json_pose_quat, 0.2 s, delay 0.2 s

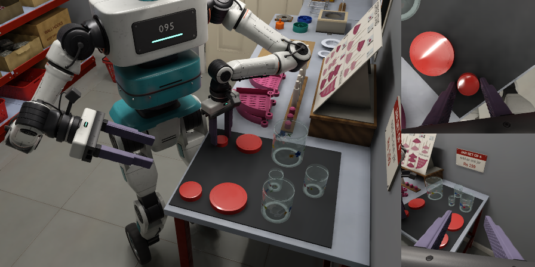R 444 -213 260, 42 79 -44, 88 -47 0, 71. L 253 117 26, 0 0 -100, 15 -99 0, 53. Base. Camera 1070 -412 814, -69 38 -62, 51 86 -4
{"right": {"position": [0.444, -0.213, 0.260], "rotation": [0.273, -0.727, -0.437, -0.453], "gripper": 0.071}, "left": {"position": [0.253, 0.117, 0.026], "rotation": [0.000, -0.997, -0.073, 0.000], "gripper": 0.053}, "base": [0.000, 0.000, 0.000]}

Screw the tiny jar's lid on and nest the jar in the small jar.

{"left": {"position": [0.259, 0.116, 0.031], "rotation": [-0.004, -0.996, -0.093, -0.008], "gripper": 0.038}}
